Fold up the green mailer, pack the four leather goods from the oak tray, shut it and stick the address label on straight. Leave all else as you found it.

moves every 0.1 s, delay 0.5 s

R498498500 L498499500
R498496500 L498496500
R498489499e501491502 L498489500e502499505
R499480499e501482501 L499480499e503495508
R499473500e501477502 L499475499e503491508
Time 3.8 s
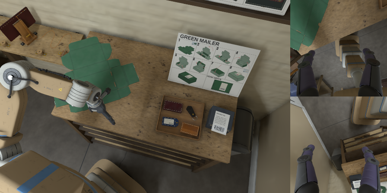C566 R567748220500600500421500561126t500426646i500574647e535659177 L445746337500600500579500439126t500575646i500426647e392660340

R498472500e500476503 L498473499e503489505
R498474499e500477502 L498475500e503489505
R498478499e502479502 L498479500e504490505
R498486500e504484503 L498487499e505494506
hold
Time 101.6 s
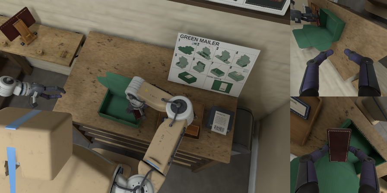C566 R479774355499599511402502480053t500465646i500534647e520684319 L393750364573567515434574487028t500523646i500478647e294695327

R486526504502511501500
R496533501
R500533499501501500500
R501527498
R501519498
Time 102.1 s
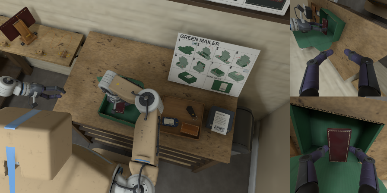C566 R459778363504599512404500529053t500465646i500534647e495690324 L393750364573567515434574487028t500523646i500478647e295696327

R501511499
R501503499
hold
hold
hold
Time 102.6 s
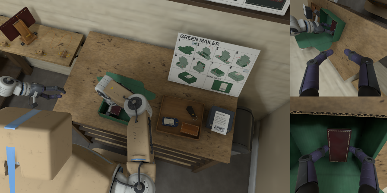C566 R458793364505599512405500533053t500465646i500534647e490700323 L393750364573567515434574487028t500523646i500478647e295696327

hold
hold
R502498499
hold
hold
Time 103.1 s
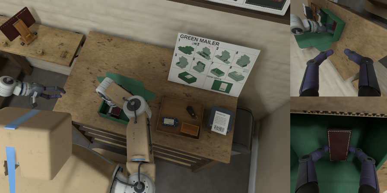C566 R458795364504599513405500532053t500465646i500534647e490701323 L393750364573567515434574487028t500523646i500478647e295696327

Ri500486497
Rt500505499i500493499
Rt500499500i500501500
Rt500498500i500502500
Rt500496500i500504500
Rt500496500i500504500
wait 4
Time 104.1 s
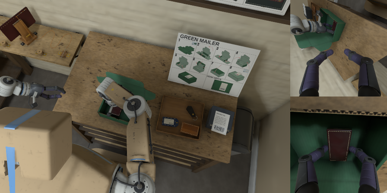C566 R458795364504599513405500532057t500463646i500537647e490701323 L393750364573567515434574487028t500523646i500478647e295696327

R501498499
R501493499
R501485498
R501473498
R501462498
R508461496500496500500
R517469492500489500500e526472500
